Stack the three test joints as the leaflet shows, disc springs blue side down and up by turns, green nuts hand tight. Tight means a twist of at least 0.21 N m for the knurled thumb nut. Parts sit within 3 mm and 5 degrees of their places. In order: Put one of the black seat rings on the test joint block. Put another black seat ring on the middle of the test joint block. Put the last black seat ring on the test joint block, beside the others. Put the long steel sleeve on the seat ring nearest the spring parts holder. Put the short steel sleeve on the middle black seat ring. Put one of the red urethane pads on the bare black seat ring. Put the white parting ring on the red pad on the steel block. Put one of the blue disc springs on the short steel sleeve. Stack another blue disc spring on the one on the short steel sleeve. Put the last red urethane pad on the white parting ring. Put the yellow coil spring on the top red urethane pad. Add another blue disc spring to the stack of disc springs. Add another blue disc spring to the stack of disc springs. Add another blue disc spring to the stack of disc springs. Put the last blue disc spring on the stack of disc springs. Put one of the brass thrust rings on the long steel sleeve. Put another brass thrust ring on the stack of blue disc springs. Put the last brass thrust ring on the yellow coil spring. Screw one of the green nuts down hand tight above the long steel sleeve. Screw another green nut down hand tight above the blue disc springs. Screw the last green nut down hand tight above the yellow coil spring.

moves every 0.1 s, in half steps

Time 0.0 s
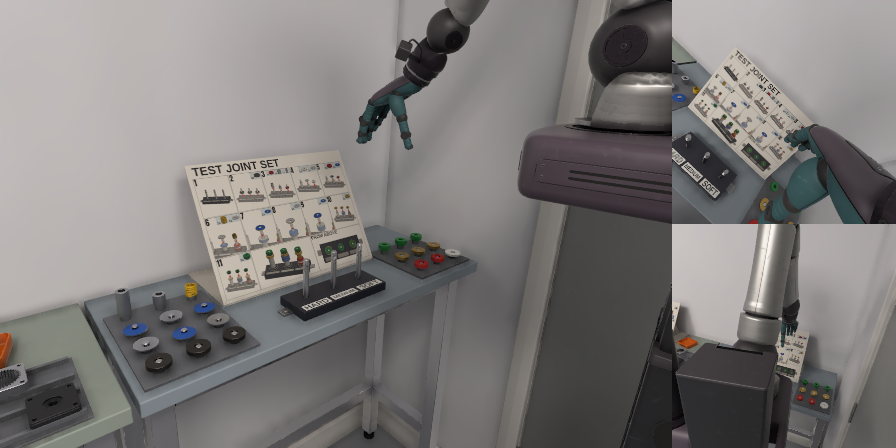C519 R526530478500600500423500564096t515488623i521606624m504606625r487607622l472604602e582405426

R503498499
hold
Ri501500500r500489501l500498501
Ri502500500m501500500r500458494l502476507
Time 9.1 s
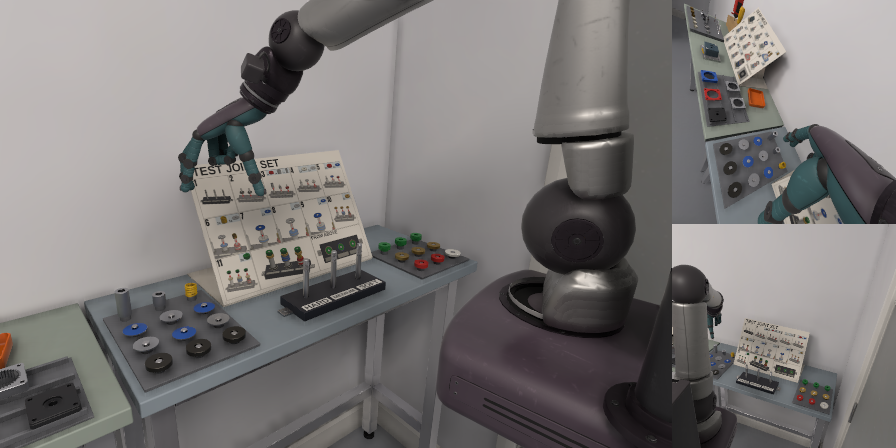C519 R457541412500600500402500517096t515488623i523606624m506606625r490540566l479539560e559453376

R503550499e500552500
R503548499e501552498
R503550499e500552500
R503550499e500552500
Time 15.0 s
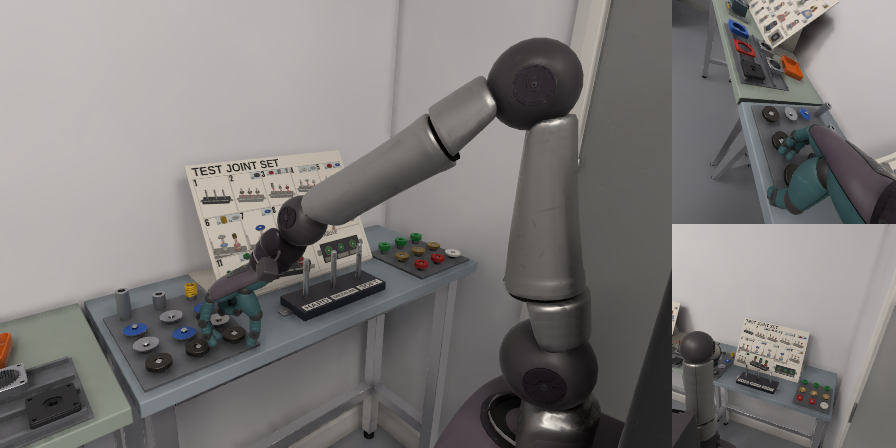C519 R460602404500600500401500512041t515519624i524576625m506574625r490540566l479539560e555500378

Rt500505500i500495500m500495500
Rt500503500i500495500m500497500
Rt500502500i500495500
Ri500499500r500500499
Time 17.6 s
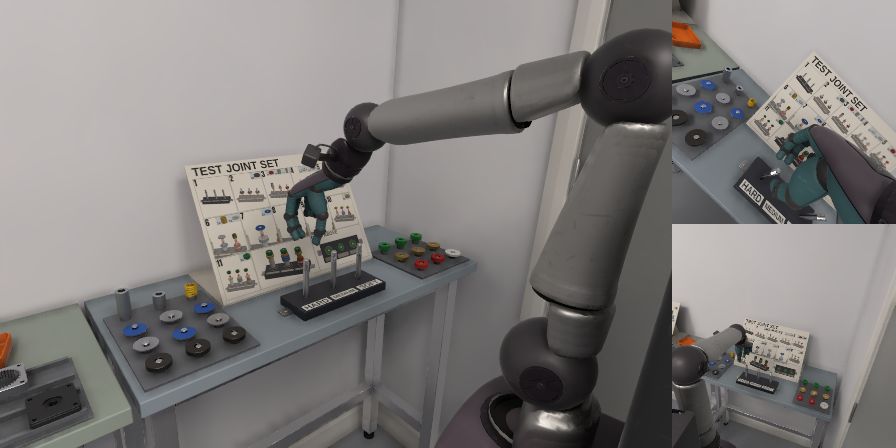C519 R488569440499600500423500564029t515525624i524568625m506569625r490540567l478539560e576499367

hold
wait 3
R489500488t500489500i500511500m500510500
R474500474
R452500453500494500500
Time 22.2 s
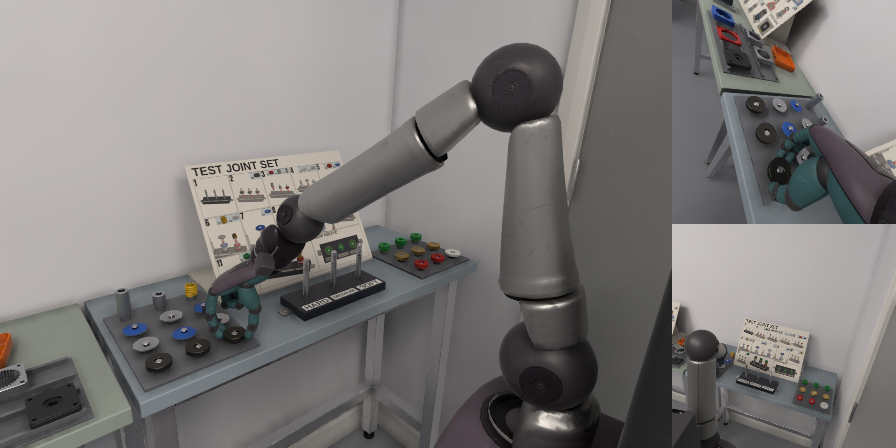C519 R459604413500600500401500516035t515522625i524571626m506572625r490540566l478539560e552501382

R502492501t500506499l501500497
R502484501t501507499r500500497
R502466501t501508498i499495499m500496499r500500497l501501497
R503444499r500500497
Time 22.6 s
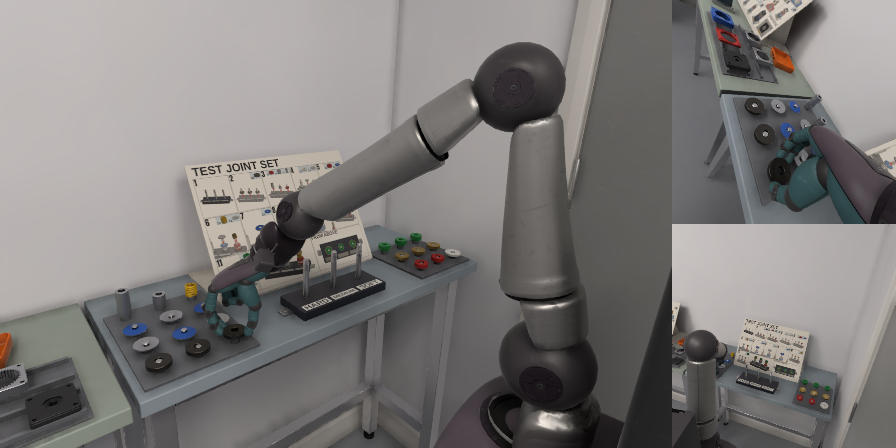C519 R458603413500600499401500516034t515522624i524570625m506571625r490540563l479539557e553501381

R507418504502506501500t501508499r500500497l500500498
R511394512500516500500t501510499i499494499m500495499r500500497l500500498
R523380527500528500500t501511498l500500498
R536380544500538500500i499494499m500495499r500501497l500501498
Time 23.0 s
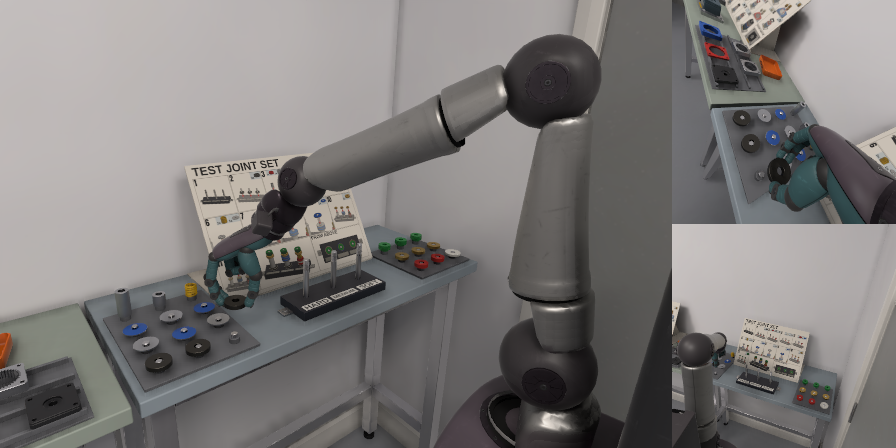C519 R459589414500600500402500520033t515522624i524569625m506571625r490540559l479540554e560499376

R553398562500544500500l500501498
R566424579500548500500
R576452593500546500500
R584474603501546498500t500511498r500501499l500501499
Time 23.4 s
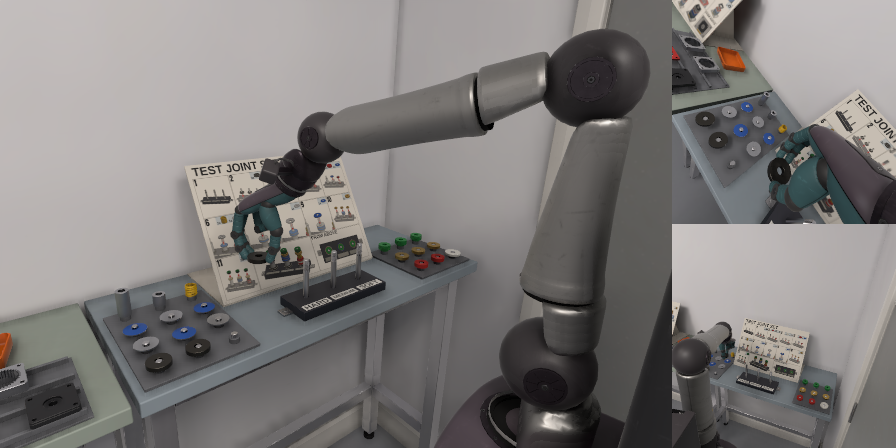C519 R469572426499600500412500548033t515523624i524570626m506571625r490541557l478541552e569498371

R586490604501538498500
R581498596501528498500
R567502581500518500500r499502499
R551500561
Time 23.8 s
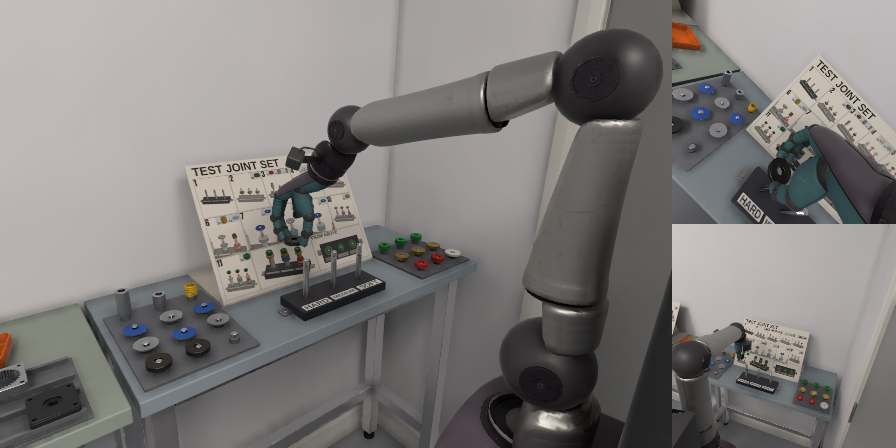C519 R483571443500600500423500563033t515523624i524569625m506571625r490542556l478542551e571498371

R534500540
R518498521
hold
hold
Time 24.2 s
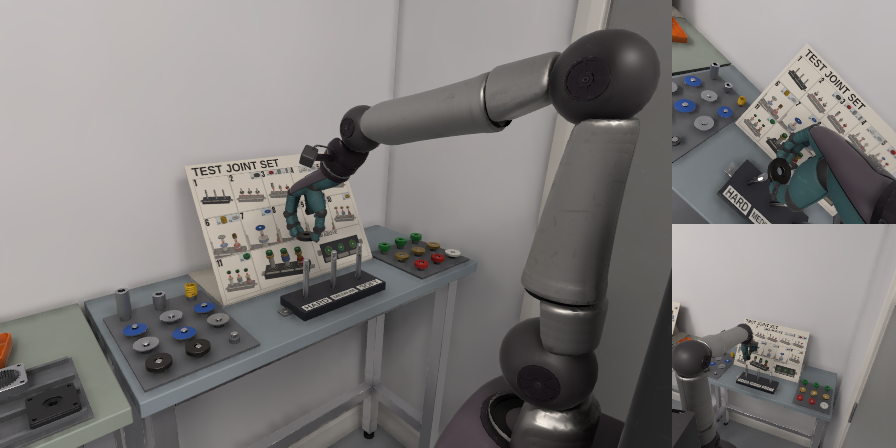C519 R487571448500600500424500565033t515523624i524569625m506571625r490543556l478542551e570498371

hold
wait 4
R503510499
R503520499
R501536498
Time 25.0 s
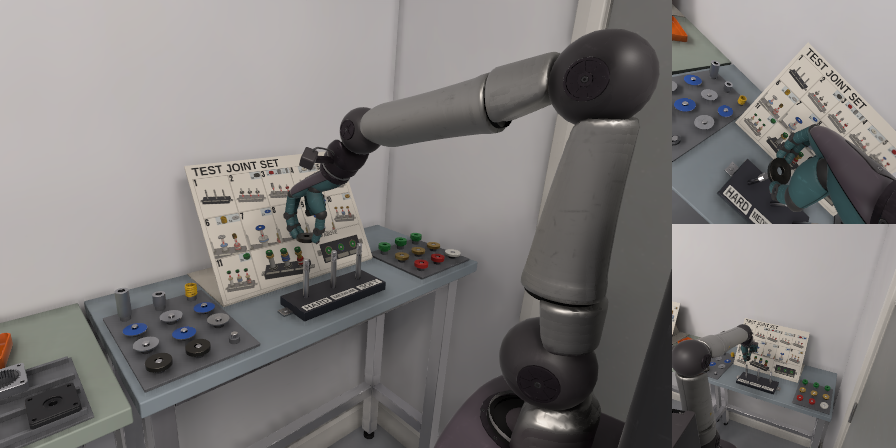C519 R487572448500600500424500565033t515523624i524569625m506571625r490543556l478542551e570498371

R500542500
R501540498
R501532498
R501518498
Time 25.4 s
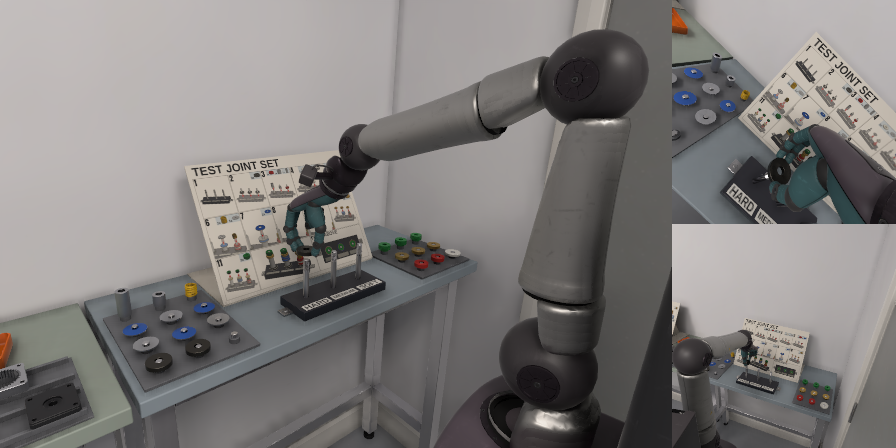C519 R487579448500600500424500565033t515523624i524569625m506571625r490543556l478542551e568498372

hold
hold
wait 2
R502500501
R503502502
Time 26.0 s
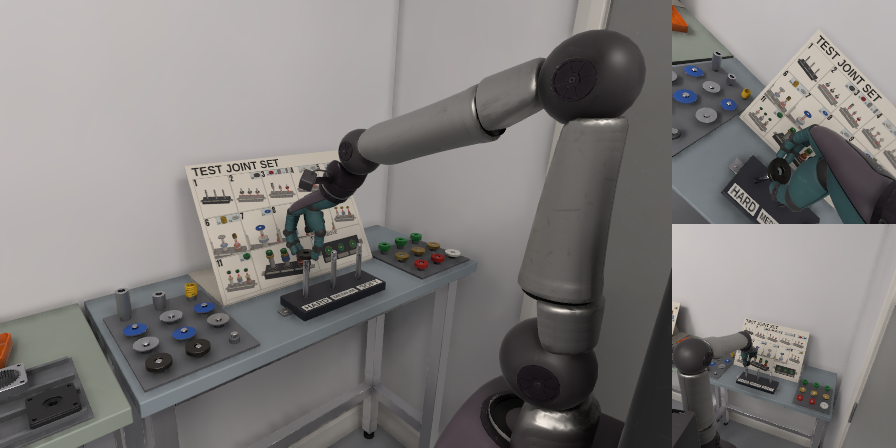C519 R487581448500600500424500565033t515523624i524569625m506571625r490543556l478542551e568498373

R503506502
R502508501
R502510501
R501510498
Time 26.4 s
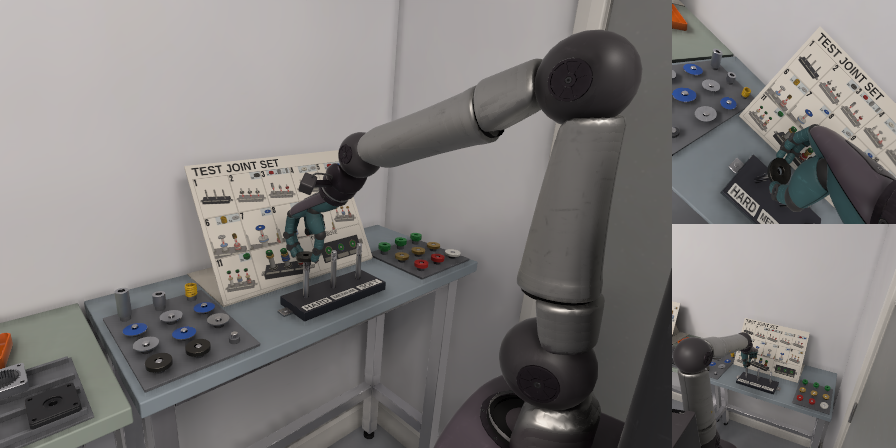C519 R487582448500600500424500565033t515523624i524569625m506571625r490543556l478542551e567499373

R503510499
R503510499
hold
hold
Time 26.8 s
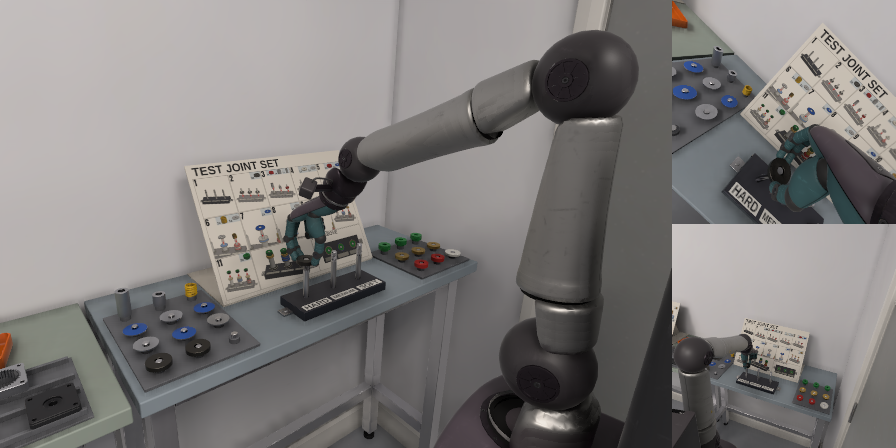C519 R487584448500600500424500565033t515523624i524569625m506571625r490543556l478542551e567499373

hold
R502512501
R500526500
R503546499
R503558499
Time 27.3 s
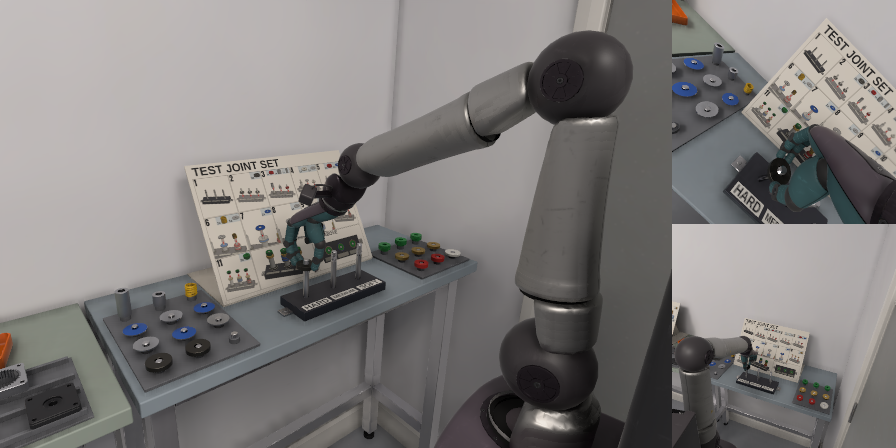C519 R487587448500600500424500565033t515522624i524569625m506570625r490543556l478542551e565499374

R503568499
R502568501
R503558499
R503542499
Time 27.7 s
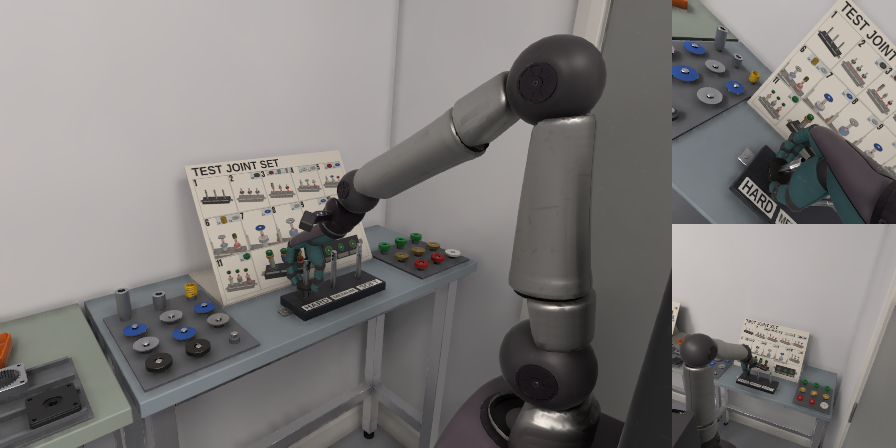C519 R487599448500600500424500565033t515522624i524569625m506570625r490543556l478542551e561499378

R503524499
R502510501
hold
hold
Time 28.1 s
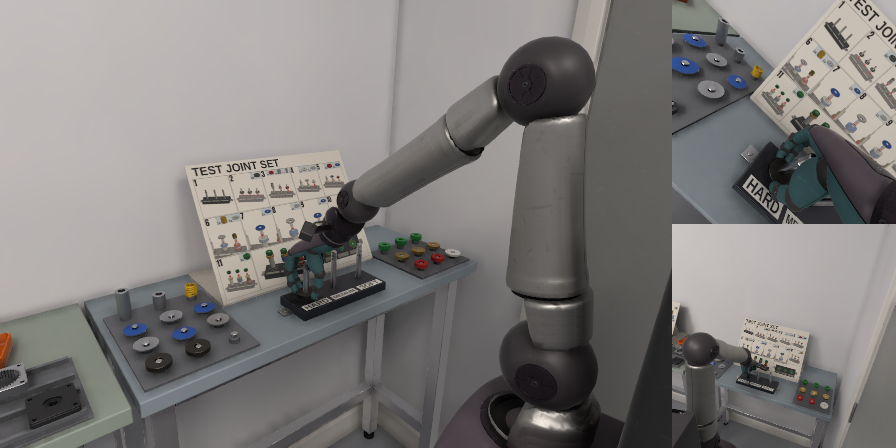C519 R487602448500600500424500565033t515522624i524569625m506570625r490543556l478542551e559500380

hold
Rt501506499i500497499m500497499
Rt500501500i500500501m500499500
Rt500498500i500502500m500502500
Rt500496500i500504500m500505500
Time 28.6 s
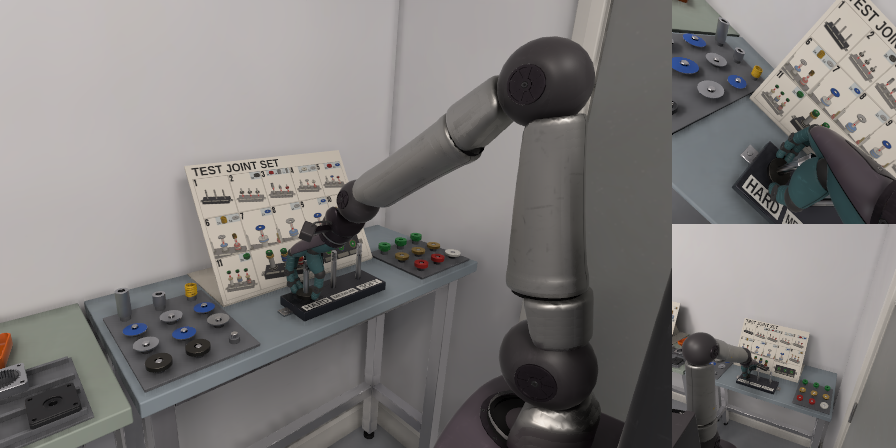C519 R487602448500600500424500565036t515520624i524571626m506572625r490543556l478542551e559500380

Rt500492500i500510499m500509500r500499502l500499501
Rm500507500r501497503l501497503
Rt500496500i500505500r500499505l500499504
Rr500499504l500499503
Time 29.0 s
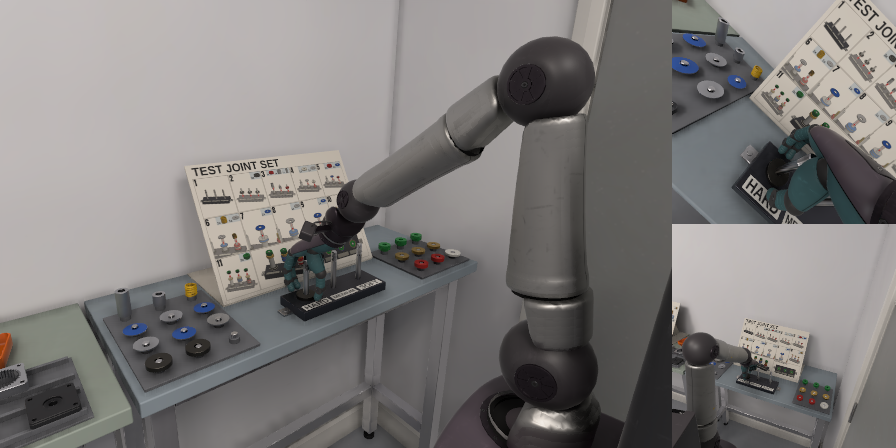C519 R487602448500600500424500565051t515514625i524580625m506579625r490541560l478540554e559500380

Rt500501500r500501505l501499506
Rr500499505
R501490498r500499504
R501474498r500500502
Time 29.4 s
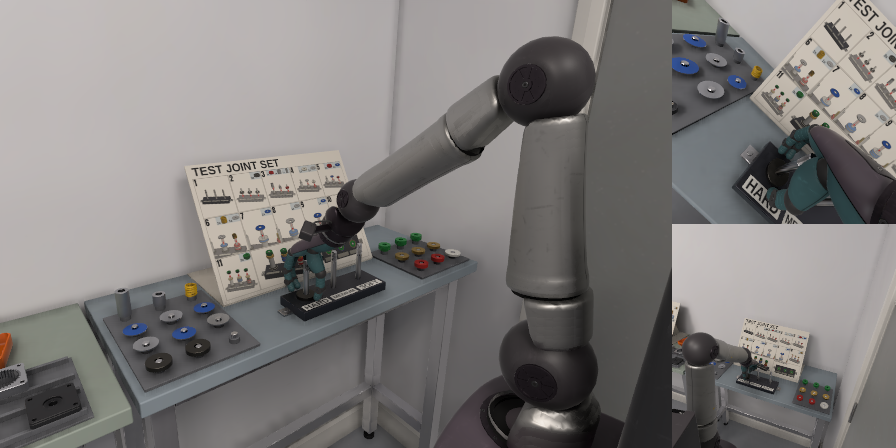C519 R487601448500600500424500565050t515514625i524579626m506580625r490540565l479539559e559500380

R501448498r500500501
R503418499500498500500
R498394496500494500500
R491380487500488500500
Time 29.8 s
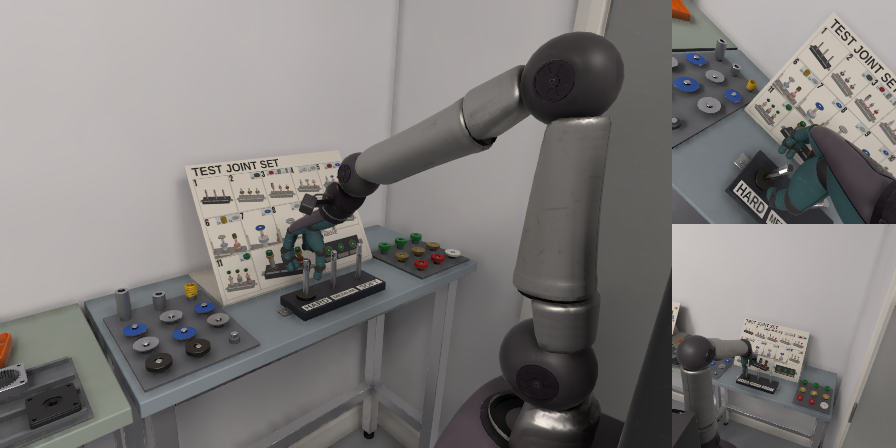C519 R486588448500600500422500563050t515514625i524579626m506580625r490540566l479539559e564499375

R472392466500482500500
R446422435500476500500
R425454410500472500500
R412478397500468500500
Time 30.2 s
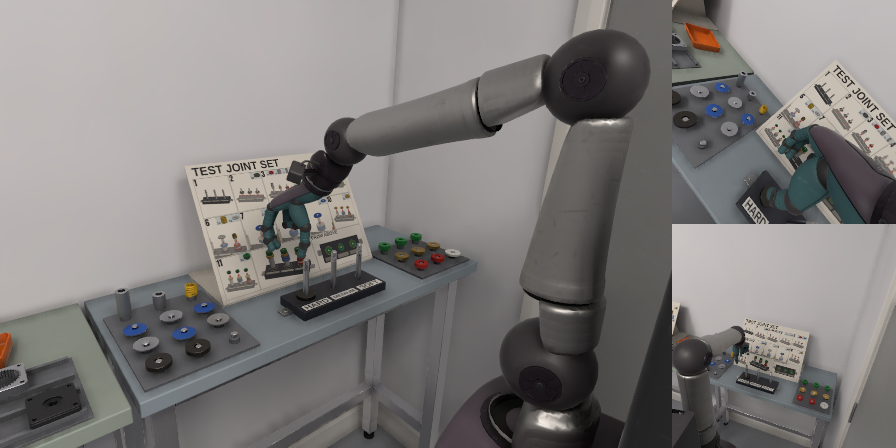C519 R479576439500600500416500554050t515514625i524579626m506580625r490540566l479539559e568498372

R406490393500468500500
R405498392500466500500
R408506392500468500500
R409514393499468502500
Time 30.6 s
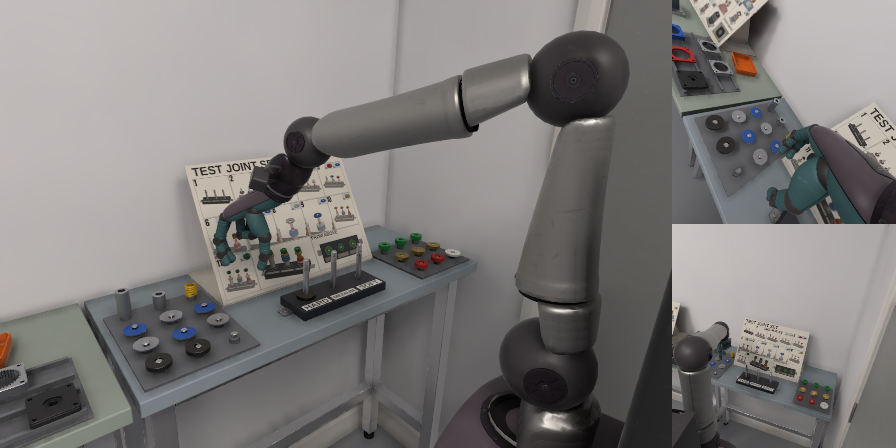C519 R460575419500600501406500534050t515514625i524579626m506580625r490540566l479539559e564499374

R417536400497470501500
R424562411499474502500
R441586429499480502500
R462600455499488502500e439512511
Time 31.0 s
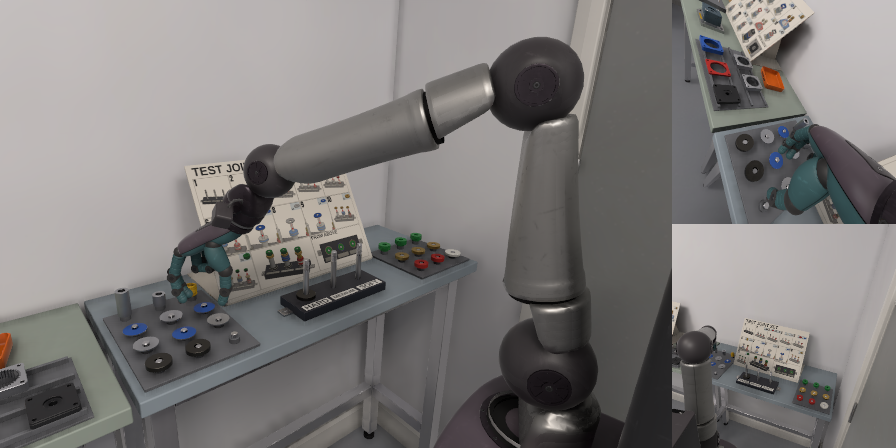C519 R449584406500600500402500521050t515514625i524579626m506580625r490540566l479539559e555500377

R481592474499492502500
R494574491
R499546497
R503522499
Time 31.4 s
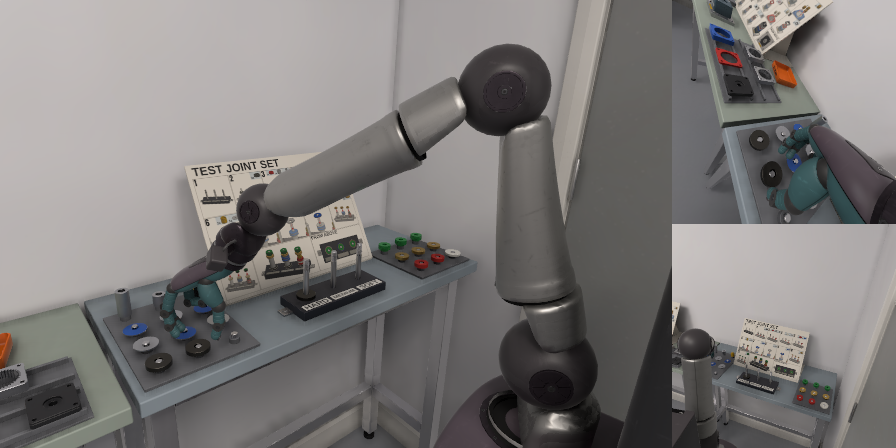C519 R446598402500600500402500518050t515514625i524579626m506580625r490540566l479539559e547502378

hold
hold
hold
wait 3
R503510502
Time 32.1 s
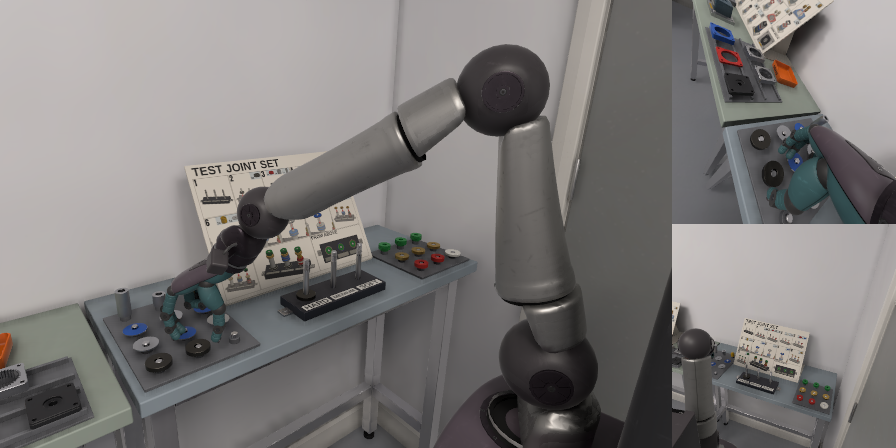C519 R446599402500600500402500518050t515514625i524579626m506580625r490540566l479539559e547502379

R502522504
R502530504
R503528502
R504520500
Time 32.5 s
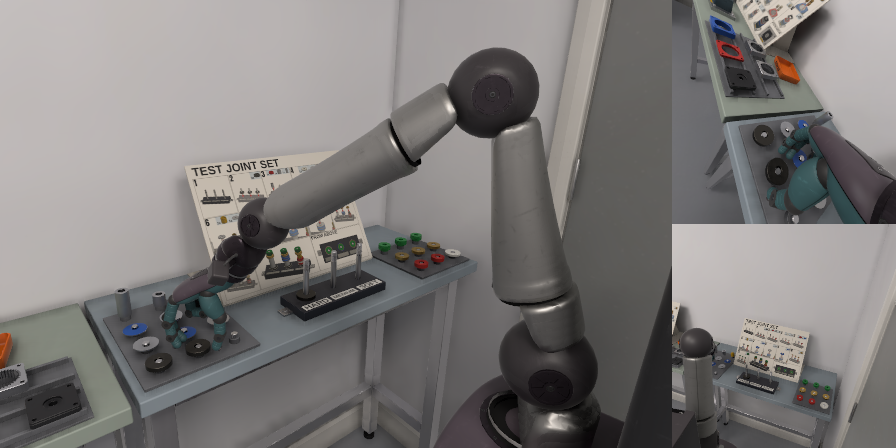C519 R446603403500600500402500518050t515514625i524579626m506580625r490540566l479539559e545503380

hold
R503502499
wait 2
Rt500510500i500489500m500489500
Rt500505500i500498500m500498500
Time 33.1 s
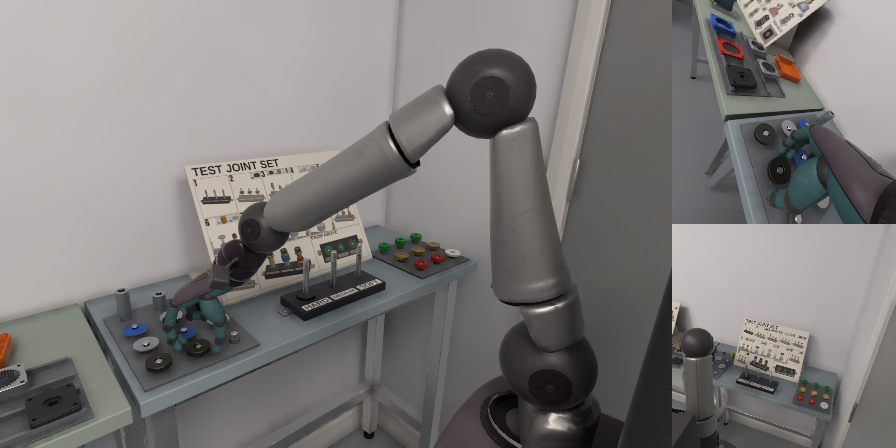C519 R446604403500600500402500518046t515516625i524577626m506577626r490540566l479539559e544503380

Ri500496500m500496500
Rt500504500i500496500m500495500
Rm500495500
Rt500501500i500498500m500499500
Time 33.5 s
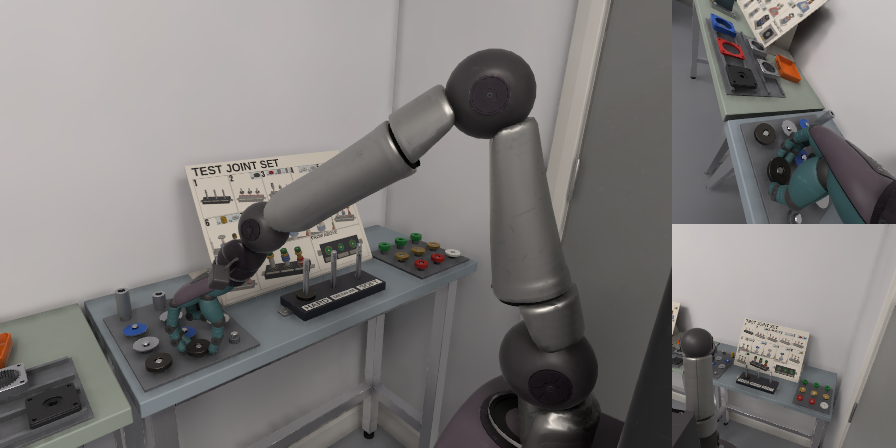C519 R446604403500600500402500518035t515521625i524571626m506571626r490540566l479539559e544503380

Rt500504499i499498499m500499499
Rt500508498i499496499m500497498r500500497l500501498
Rt501511497i499495498m500495498l501500497
Rr500500497l501500497
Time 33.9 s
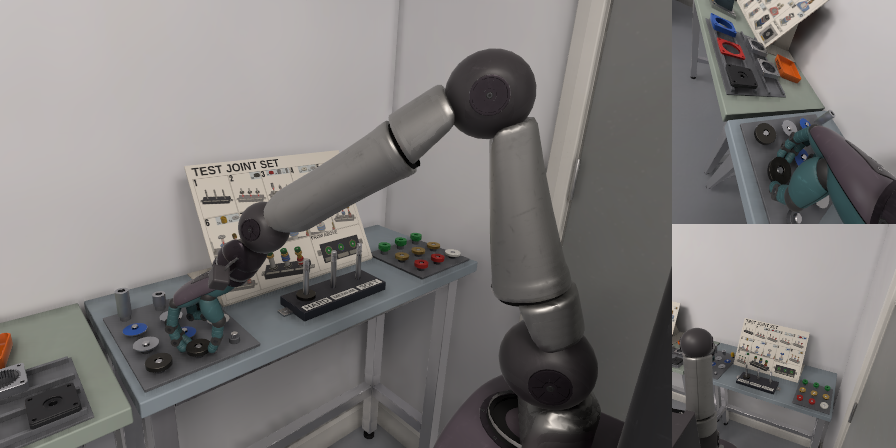C519 R446604403500600500402500518034t515523624i524571625m506571625r490540564l479539558e544503380

R502492501t501511498i500494499m500494499r500500497l501500497
R503484499r500500497
R504468500r500500497l500500498
R504450500i499494499r500500497l500500498
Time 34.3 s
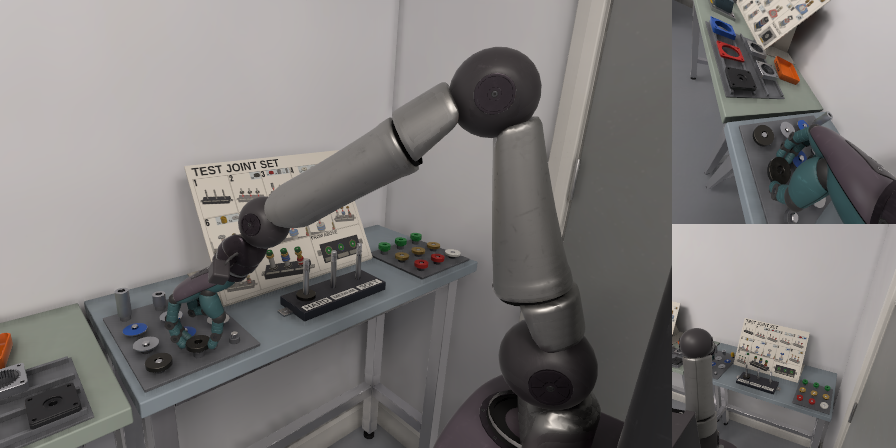C519 R446601403500600500402500518033t515523624i524570625m506571625r490540560l479539554e545503380

R507424504500502500500
R511400509500506500500r500501498l500501498
R522384521500510500500
R536382537500516500500
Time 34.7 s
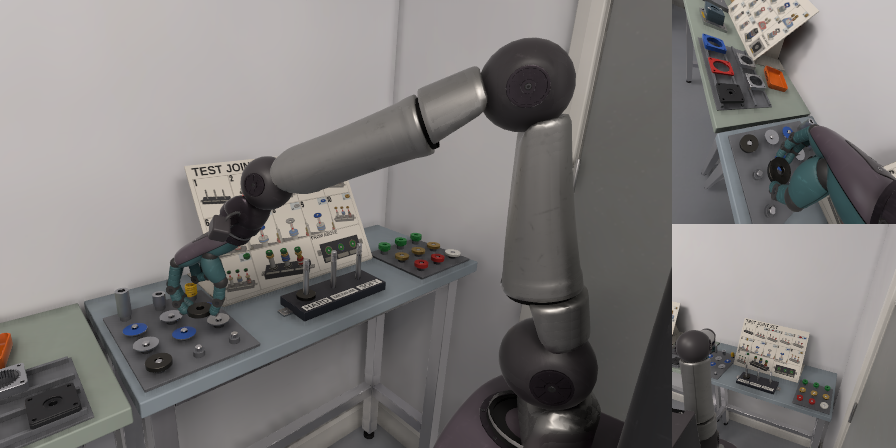C519 R448585405500600500402500521033t515523624i524570625m506571625r490541558l479540552e553500376

R553394555500522500500r499501499l500501499
R570416573500526500500
R586442585500528500500
R594468595500530500500r500501499l500501499
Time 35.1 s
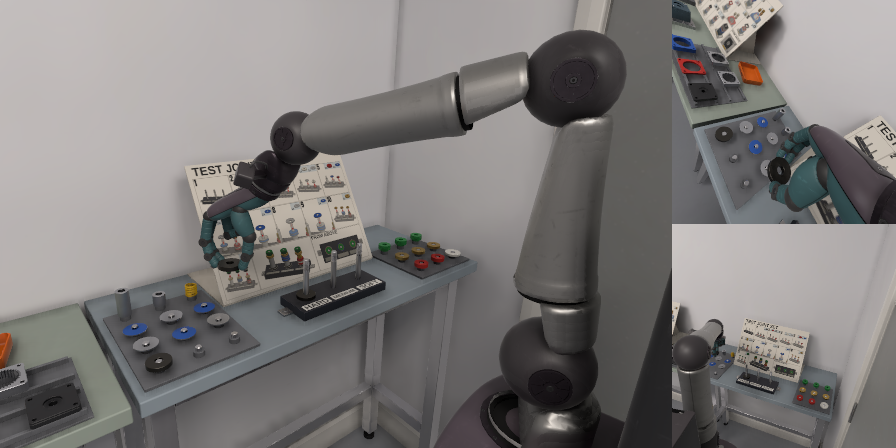C519 R460572417499600500407499536033t515523624i524570625m506571625r490542557l478541551e563499373

R598486600500532500500
R598496600501532498500
R598500600501532498500
R598500600501530498500
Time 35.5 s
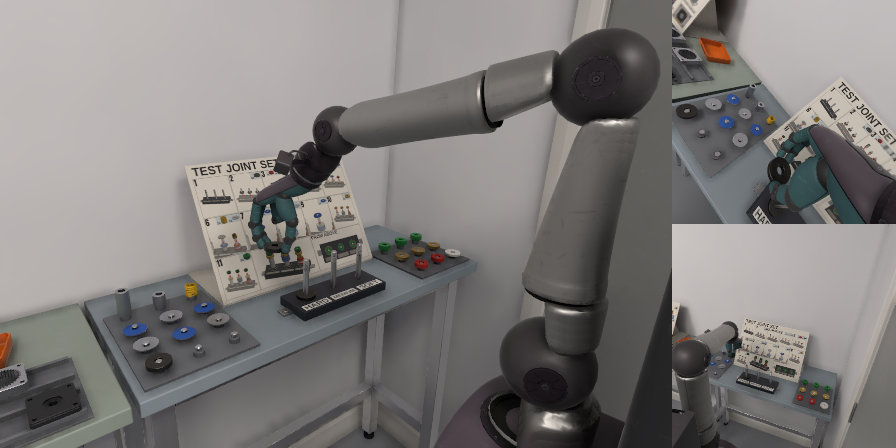C519 R474571432500600500414499551033t515523624i524570625m506571625r490542556l478542551e570498371

R598502600500526500500
R598500600500524500500
R593500597500518500500
R586500588500512500500
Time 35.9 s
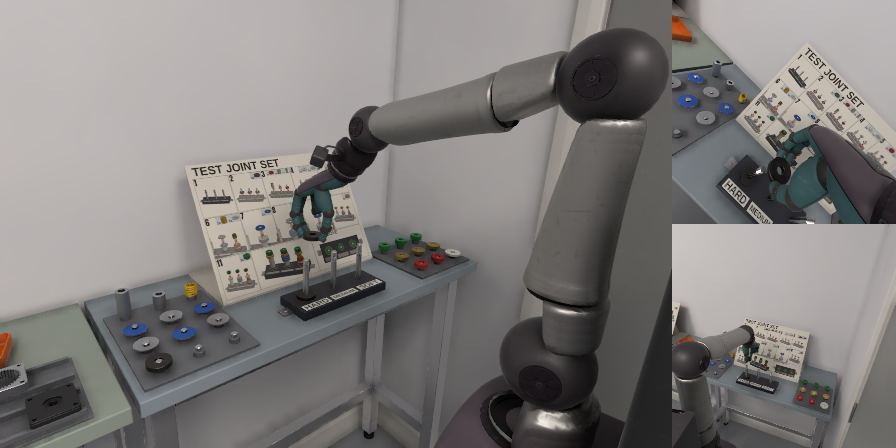C519 R492571451500600500423500563033t515523624i524570625m506571625r490542556l478542551e571498370

R570500573
R553498555
R534498533
R518500516501500498500
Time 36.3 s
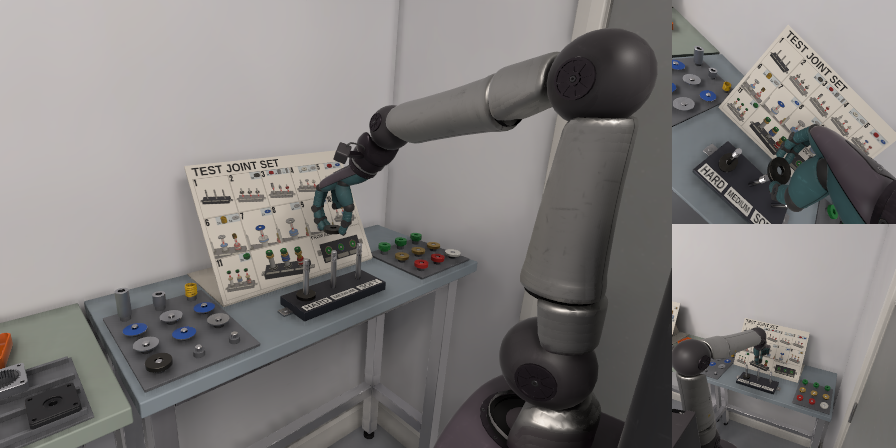C519 R500571459499600500424500565033t515523624i524570625m506571625r490542556l478542551e570498371

hold
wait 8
R501500498
hold
hold
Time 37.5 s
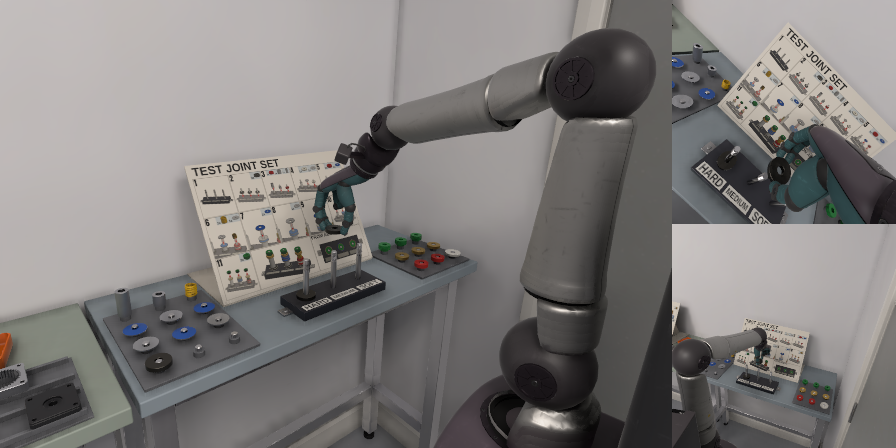C519 R501571460500600500424500565033t515523624i524570625m506571625r490542556l478542551e569498372

R501508498
R503518499
R503534499
R502542501
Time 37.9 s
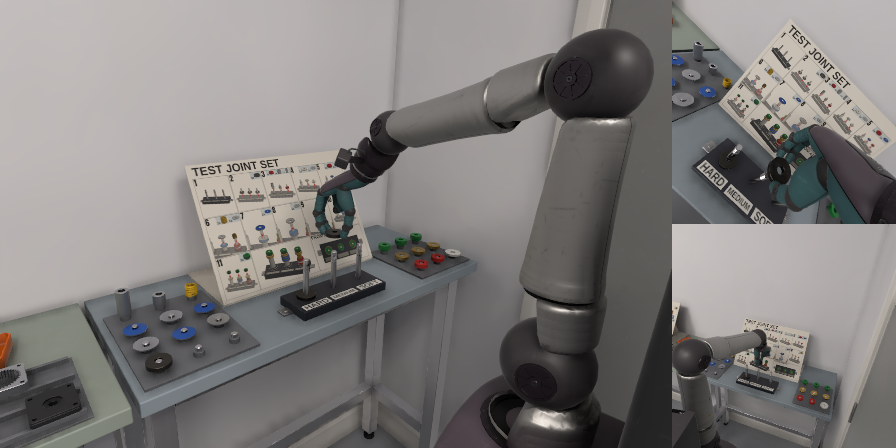C519 R501574460500600500424500565033t515523624i524570625m506571625r490542556l478542551e569498372

R500540500
R501532498
R501518498
R503508499
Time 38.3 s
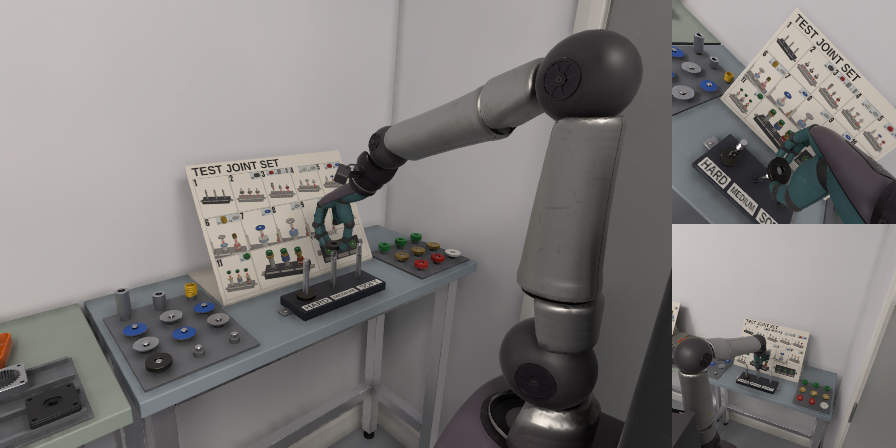C519 R501580460500600500424500565033t515523624i524570625m506571625r490542556l478542551e567498373

hold
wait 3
R502500501
R502504501
R502508501
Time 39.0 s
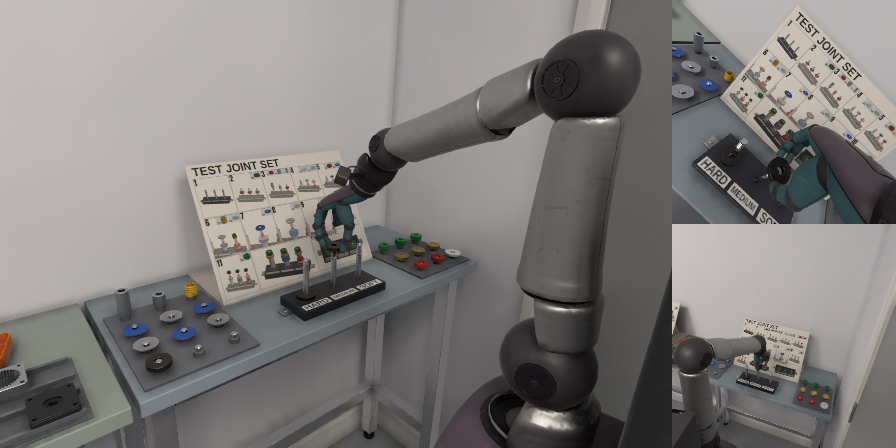C519 R501581460500600500424500565033t515523624i524570625m506571625r490542556l478542551e567498374

R503510499
R501510498
R501510498
R501510498
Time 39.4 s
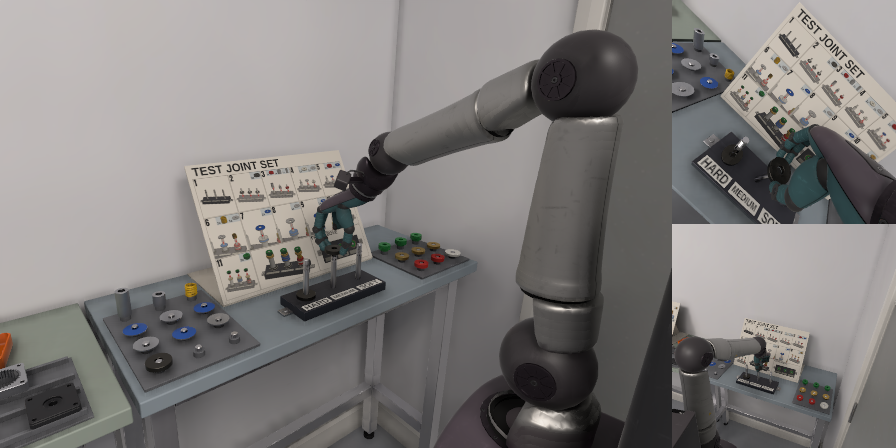C519 R501583460500600500424500565033t515523624i524570625m506571625r490542556l478542551e566498374

R503508499
hold
hold
hold
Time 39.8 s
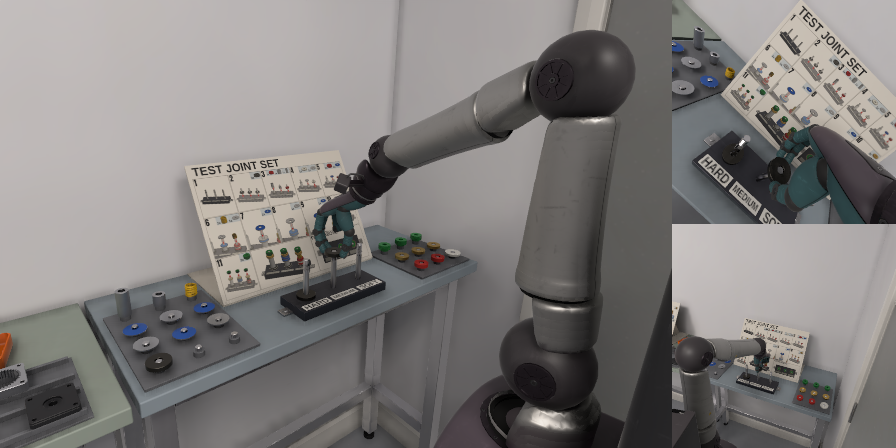C519 R501584460500600500424500565033t515523624i524570625m506571625r490542556l478542551e566498374

R500512500
R500526500
R502546501
R503558499
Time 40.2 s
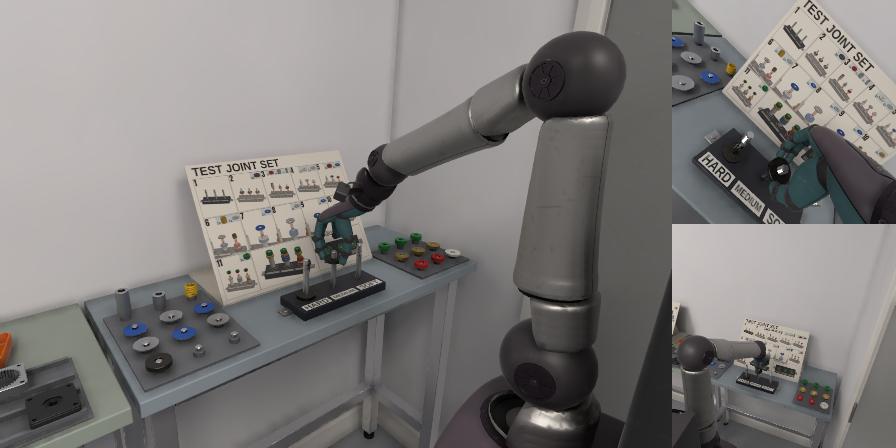C519 R501589460500600500424500565033t515522624i524570625m506571625r490542556l478542551e565499376

R503566499
R501568498
R503556499
R503542499
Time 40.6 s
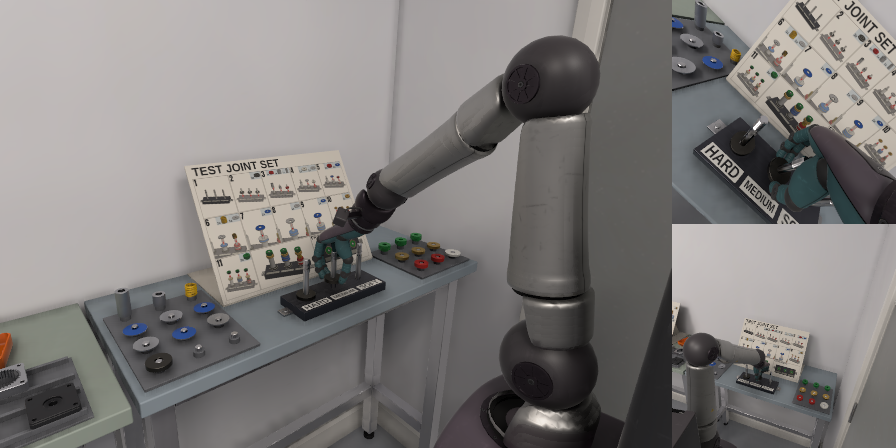C519 R501600460500600500424500564033t515523624i524570625m506571625r490542556l478542551e561499380

R503524499
hold
hold
hold
Rt500508498i499496499m500496498r500501500
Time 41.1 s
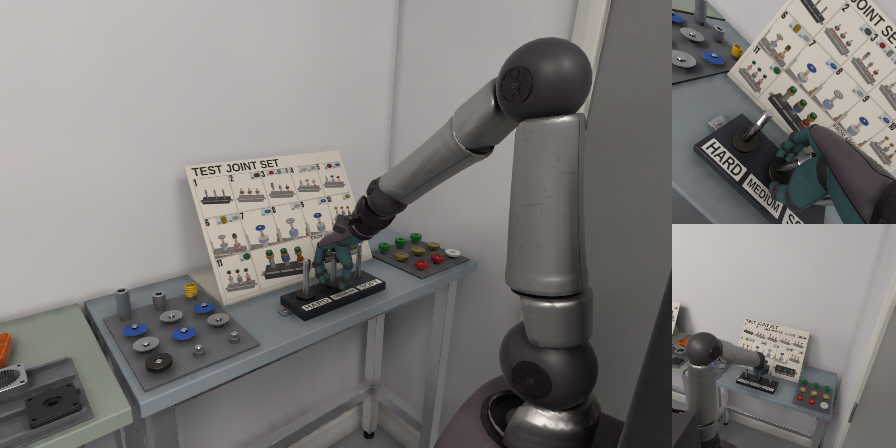C519 R501602460500600500424500565033t515523624i524570625m506571625r490542556l478542551e559500381

Rt500503500i500499500m500499500r500501500
Rt500499500i500501500m500501500r500499500
Rt500497500i500503500m500503500r500499500
Rt500495500i500505500m500505500
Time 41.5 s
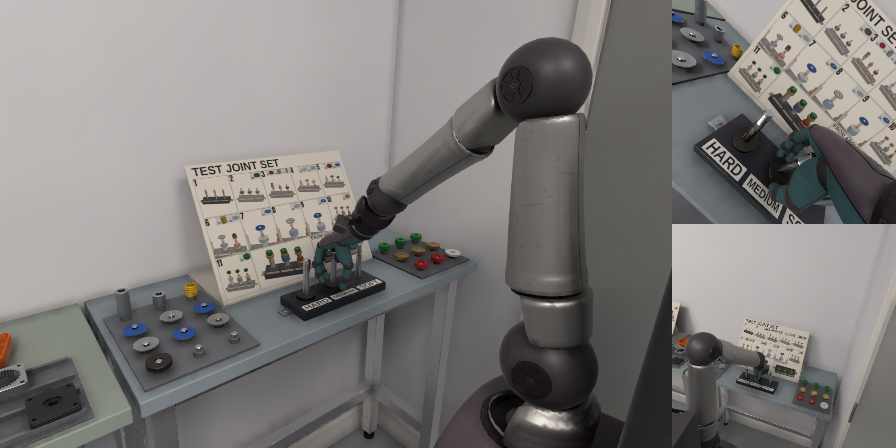C519 R501602460500600500424500565036t515521624i524571625m506572625r490542556l478542551e560500381

Rt500492500i500508500m500508500r500499504l500498504
Rt500495500m500506500l500499503
Rm500503500r500499507l501498505
hold
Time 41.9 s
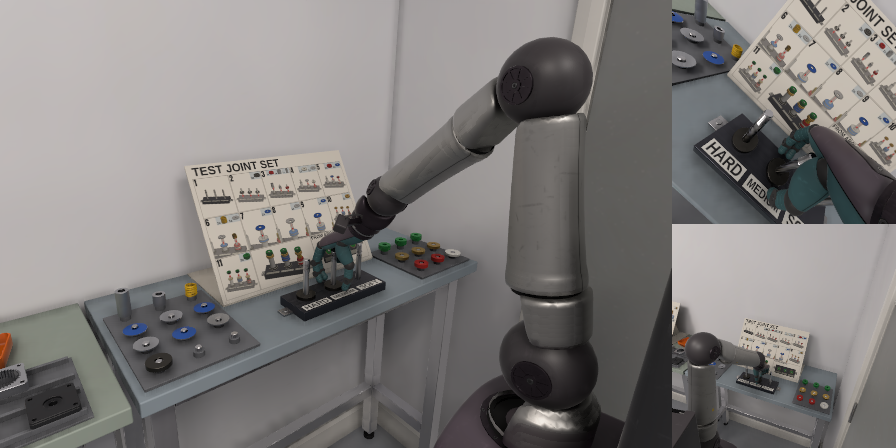C519 R501602460500600500424500565050t515514624i524579625m506580625r490541561l478540554e560500381

Rr500500504l500500502
Rr500500502l500500502
Rr500500502
R500496500l500500502
R501482498l500500502
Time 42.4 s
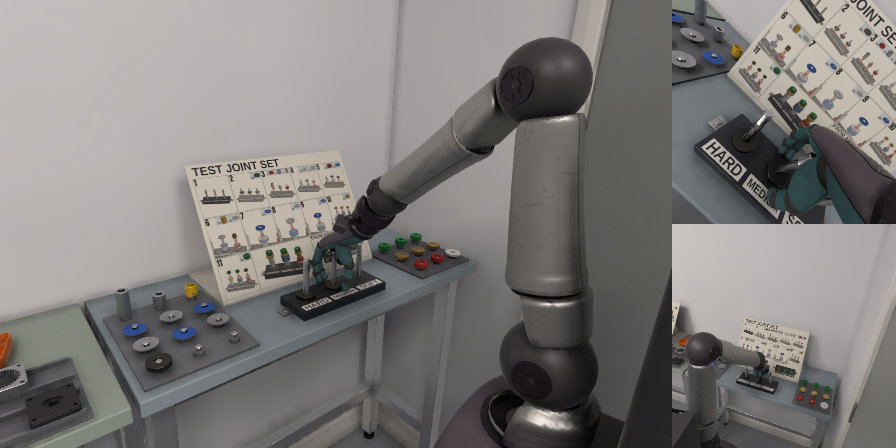C519 R501602460500600500424500565051t515514624i524579625m506579625r490541565l478539558e560500381

R501464498
R503434499
R500410500
R495388492499496502500
